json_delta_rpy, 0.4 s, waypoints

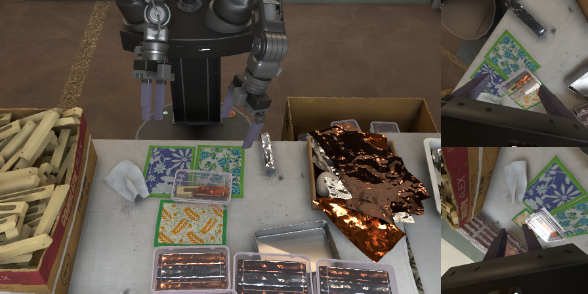R 561 -65 220, 66 -5 -75, -60 57 -56, 35. L 581 160 196, 7 -27 -96, 87 49 -8, 110. Camera 1421 124 1063, -66 -1 -75, -1 100 0

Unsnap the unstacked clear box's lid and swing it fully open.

{"right": {"position": {"x": 11.5, "y": 58.1, "z": -88.5}, "rotation": {"roll": -16.7, "pitch": -6.9, "yaw": 15.4}}, "left": {"position": {"x": 47.2, "y": -55.0, "z": -58.8}, "rotation": {"roll": -2.3, "pitch": -10.6, "yaw": -22.3}}}
